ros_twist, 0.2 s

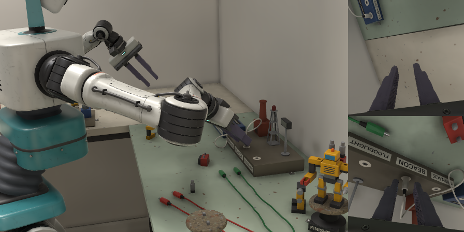R 524 -307 866, 72 -1 -69, 3 100 1, 31. L 549 209 955, 59 -22 -77, -66 41 -63, 31. Base. Camera -328 -1183 1348, 54 78 -31, 81 -59 -5

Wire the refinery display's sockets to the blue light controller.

right_twist: {linear: {x: -0.044, y: 0.080, z: 0.065}, angular: {x: 0.03, y: 0.09, z: -0.15}}
right_gripper: {position: 0.031}
left_twist: {linear: {x: 0.000, y: 0.000, z: 0.000}, angular: {x: 0.00, y: 0.00, z: 0.00}}
left_gripper: {position: 0.031}
cmd_vel: {linear: {x: 0.000, y: 0.000}, angular: {z: 0.00}}
